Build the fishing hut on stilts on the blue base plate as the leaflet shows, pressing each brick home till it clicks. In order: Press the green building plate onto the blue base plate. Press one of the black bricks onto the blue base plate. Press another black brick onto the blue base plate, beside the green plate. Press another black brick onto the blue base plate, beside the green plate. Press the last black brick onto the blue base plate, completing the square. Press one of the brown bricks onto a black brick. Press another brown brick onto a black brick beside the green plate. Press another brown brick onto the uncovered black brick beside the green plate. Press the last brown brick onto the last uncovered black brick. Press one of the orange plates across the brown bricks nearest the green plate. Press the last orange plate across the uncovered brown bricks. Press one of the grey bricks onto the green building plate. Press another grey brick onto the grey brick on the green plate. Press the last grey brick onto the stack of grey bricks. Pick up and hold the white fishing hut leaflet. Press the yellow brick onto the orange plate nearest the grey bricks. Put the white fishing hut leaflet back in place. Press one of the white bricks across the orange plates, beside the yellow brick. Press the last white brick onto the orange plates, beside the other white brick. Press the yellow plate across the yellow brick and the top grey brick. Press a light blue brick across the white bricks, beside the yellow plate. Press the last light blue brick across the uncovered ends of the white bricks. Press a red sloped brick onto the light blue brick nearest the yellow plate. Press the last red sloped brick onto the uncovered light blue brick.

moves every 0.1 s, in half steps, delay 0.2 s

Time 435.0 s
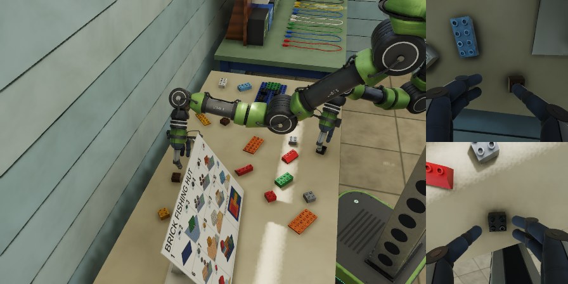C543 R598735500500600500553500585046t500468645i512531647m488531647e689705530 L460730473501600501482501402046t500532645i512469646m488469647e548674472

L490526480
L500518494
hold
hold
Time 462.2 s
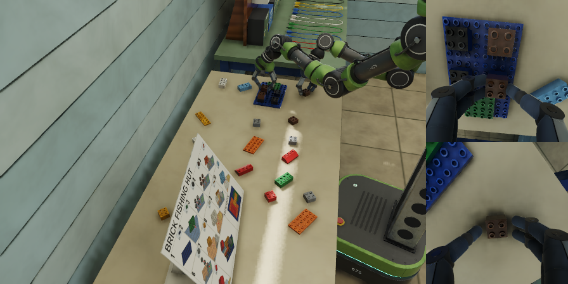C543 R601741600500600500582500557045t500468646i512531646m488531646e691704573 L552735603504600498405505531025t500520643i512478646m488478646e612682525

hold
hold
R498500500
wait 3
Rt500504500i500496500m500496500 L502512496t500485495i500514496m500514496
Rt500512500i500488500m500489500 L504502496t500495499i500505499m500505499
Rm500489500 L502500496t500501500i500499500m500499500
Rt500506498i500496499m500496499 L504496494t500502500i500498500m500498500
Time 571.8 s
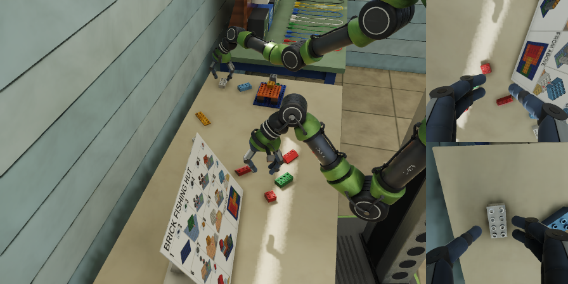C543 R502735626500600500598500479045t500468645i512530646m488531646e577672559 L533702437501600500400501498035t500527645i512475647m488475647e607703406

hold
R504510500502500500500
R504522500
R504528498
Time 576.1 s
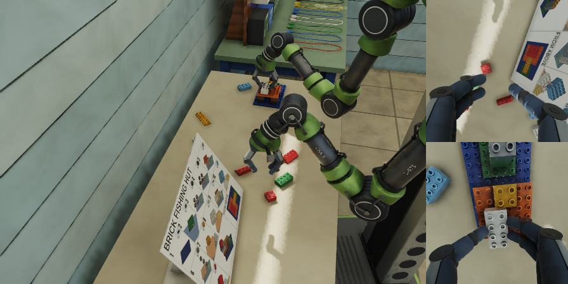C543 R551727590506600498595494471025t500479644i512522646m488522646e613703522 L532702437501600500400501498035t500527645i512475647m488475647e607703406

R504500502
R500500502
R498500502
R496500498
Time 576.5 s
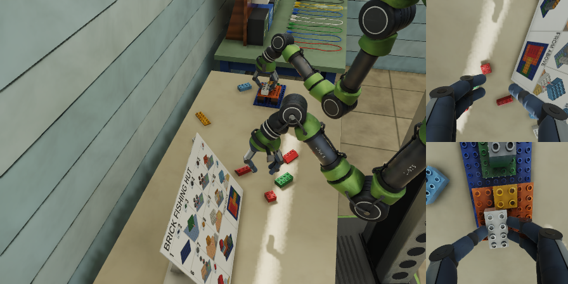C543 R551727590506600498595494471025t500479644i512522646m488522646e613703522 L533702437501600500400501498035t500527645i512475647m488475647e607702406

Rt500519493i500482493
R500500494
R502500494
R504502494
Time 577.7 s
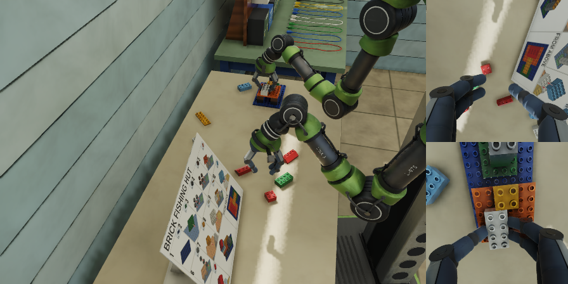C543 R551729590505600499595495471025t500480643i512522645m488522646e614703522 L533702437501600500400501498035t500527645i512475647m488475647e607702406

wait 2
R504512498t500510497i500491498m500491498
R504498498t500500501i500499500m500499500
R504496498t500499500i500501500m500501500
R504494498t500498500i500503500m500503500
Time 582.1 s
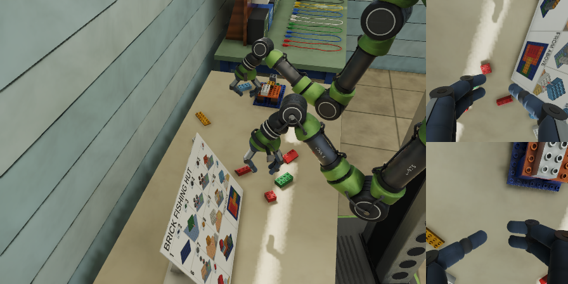C543 R525723563504600499600496497025t500479630i512521630m488521630e605702519 L532702437501600500400501498035t500527645i512475647m488475647e607703406

R451508449500482504500t500503499i500498500m500498500
R451508449500482502500t500505498i500496499m500496499
R453506449500482502500t500499500i500499500m500499500
R453506449500484502500t500498501
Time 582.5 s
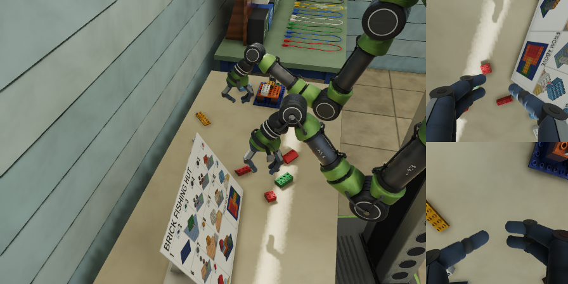C543 R516725554503600500600497508020t500482628i512519630m488519630e602701518 L532702437501600500400501498035t500527645i512475647m488475647e607703406

R453506449498484502500i500501501m500501501
R451506449498482502500
R451508449500482502500
R451508449500482504500
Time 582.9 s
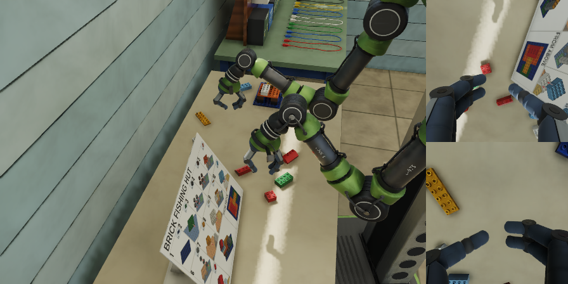C543 R507726545503600499598497519021t500480629i512518630m488519630e598700518 L532702437501600500400501498035t500527645i512475647m488475647e607703406

R453508449500484502500
R453506451500484502500
R451506449500484502500
R451508449500484502500
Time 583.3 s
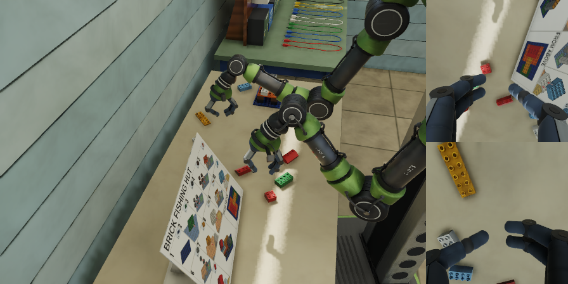C543 R498728536502600500596498529021t500480629i512519631m488519631e592698516 L532702437501600500400501498035t500527645i512475647m488475647e607703406

R451506449500484504500
R453506451500484502500
R455508453500486502500
R459510457500488502500
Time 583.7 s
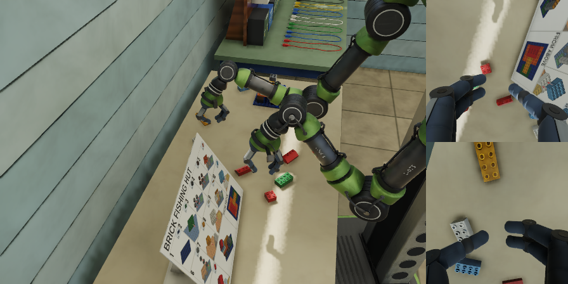C543 R489729527501600500592499539021t500480629i512519631m488519631e586696515 L532702437501600500400501498035t500527645i512475647m488475647e607703406

R461510457500488502500
R463510461500490502500
R469512464500492502500
R476516472500494502500
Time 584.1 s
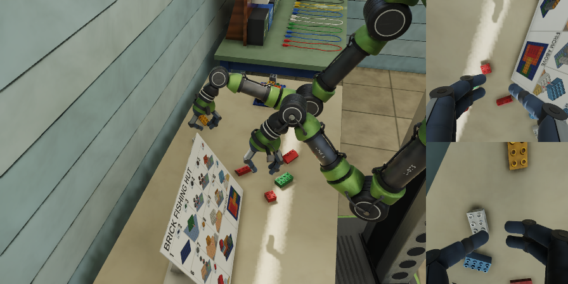C543 R482731520501600500589499546021t500480629i512519631m488519631e581693513 L532702437501600500400501498035t500527645i512475647m488475647e607703406

R480516476498494502500
R484516480
R490516488500496500500
R496514494
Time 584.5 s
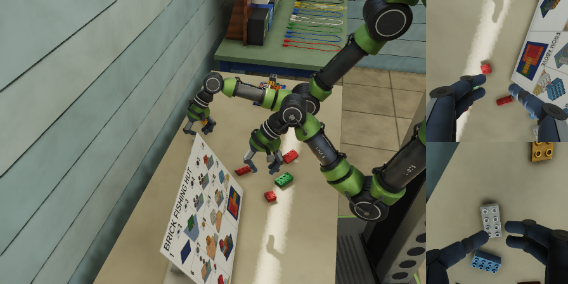C543 R477735515500600500587500549021t500480629i512519631m488519631e578692512 L532702437501600500400501498035t500527645i512475647m488475647e607703406

R498512498
R500510498
R502506498
hold
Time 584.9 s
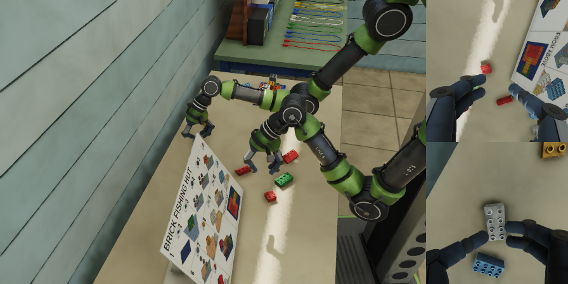C543 R476737515500600500587500550021t500480629i512519631m488519631e577691512 L532702437501600500400501498035t500527645i512475647m488475647e607703406

hold
R502498500
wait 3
R500506500
R498514500
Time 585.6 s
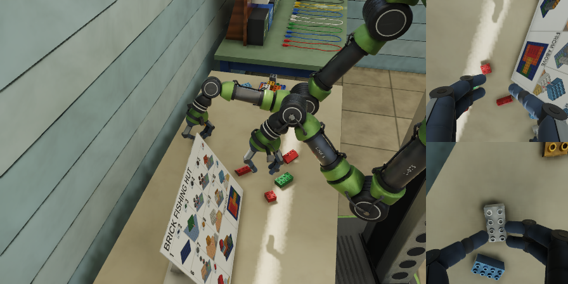C543 R476738515500600500587500550021t500480629i512519631m488519631e577691512 L532702437501600500400501498035t500527645i512475647m488475647e607703406

R498518500498498502500
R500516500
R502512500
R502508500500500500500
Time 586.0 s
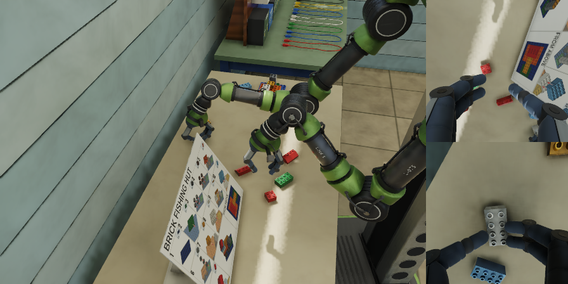C543 R476741515500600500586501550021t500480629i512519631m488519631e577691512 L532702437501600500400501498035t500527645i512475647m488475647e607703406

hold
hold
hold
R502500498t500504500i500496500m500496500
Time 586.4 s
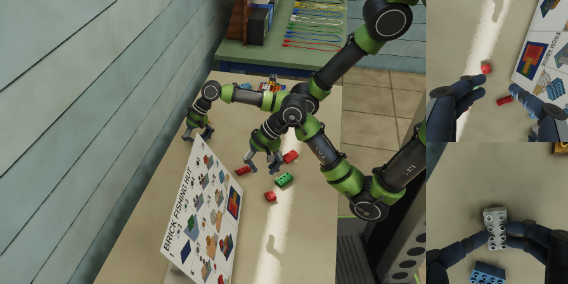C543 R476742515500600500586500550021t500480629i512519631m488519631e577691512 L532702437501600500400501498035t500527645i512475647m488475647e607703406

R502502498t500505500i500495500m500495500
Ri500495500m500495500
R502502500t500501499i500499499m500499499
Rt500504497i500497498m500498498
Rt500506496i500496498m500496498
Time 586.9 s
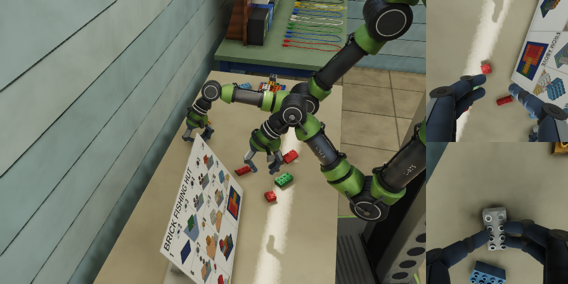C543 R476742515499600500586501550018t500482630i512517631m488517631e577691512 L533702437501600500400501498035t500527645i512475647m488475647e607703406

R502496500t500507496m500496498
R502486500i500495498
R502472500
R506458502
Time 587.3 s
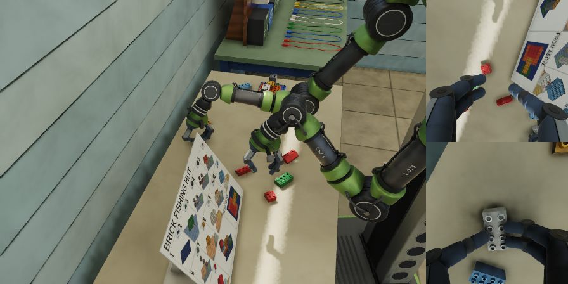C543 R476742515500600500586500550018t500482629i512517631m488517630e577691512 L532702437501600500400501498035t500527645i512475647m488475647e607703406

R528448520500506500500
R555444543500510500500
R583450569500518500500
R599458583500522498500
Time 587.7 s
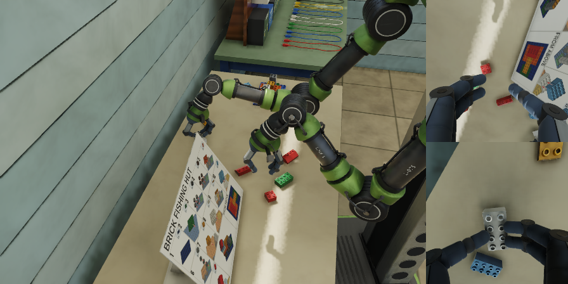C543 R480734518499600500588501548018t500482629i512517631m488517630e580693513 L532702437501600500400501498035t500527645i512475647m488475647e607703406

R609468588500526498500
R611472590500528498500
R611476590500532498500
R609474590502532496500
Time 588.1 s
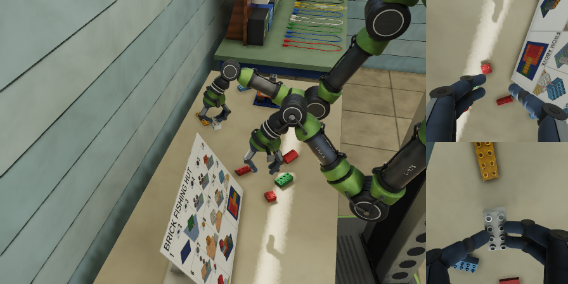C543 R498727533499600499594501534018t500482629i512517631m488517630e593699516 L533702437501600500400501498035t500527645i512475647m488475647e607703406

R611476590502534496500
R611476590500534496500
R611476590500534498500
R609474592500534498500
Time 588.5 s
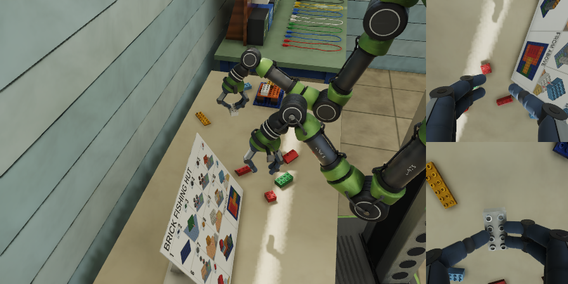C543 R517723550500600499599500514018t500482629i512517631m488517630e605702516 L532702437501600500400501498035t500527645i512475647m488475647e607703406

R611474592502534496500
R611476592502532496500
R611476590502532496500
R609482590502530498500
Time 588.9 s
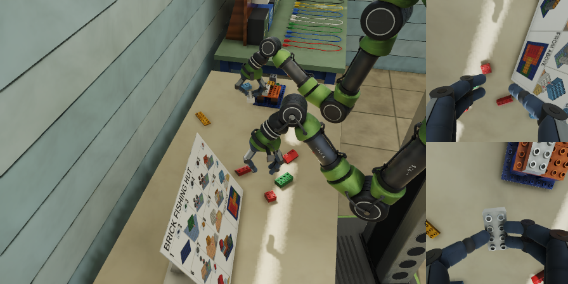C543 R537718567501600499600499494018t500482629i512517631m488517630e612704517 L533702437501600500400501498035t500527645i512475647m488475647e607703406

R603496585502526498500
R591514575500522498500
R565536553500518498500
R536552529502514498500
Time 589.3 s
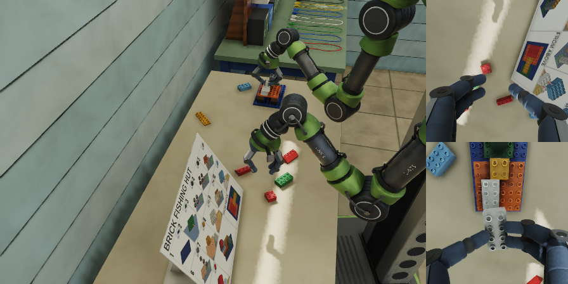C543 R555717582501600499597499477018t500482629i512517631m488517630e617704518 L533702437501600500400501498035t500527645i512475647m488475647e607703406

R516552510
R506538502
R502520500
hold
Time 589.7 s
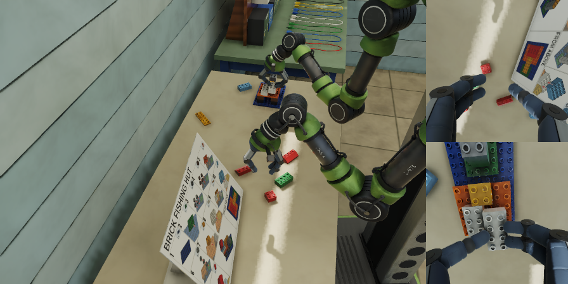C543 R559726586502600499596498472018t500482629i512517631m488517630e619705515 L532702437501600500400501498035t500527645i512475647m488475647e607702406

hold
hold
R500498502
R500498506498500502500
R500502506
